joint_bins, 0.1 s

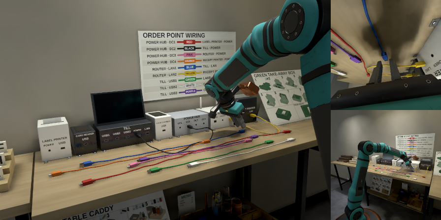R joints 10 17 96 -39 60 88, 815 -254 40, 10 -57 -82, 99 17 0, 21. Camera -97 413 330, 93 -32 -19, -34 -94 -5

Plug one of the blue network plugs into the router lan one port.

128 128 129 127 127 129 48
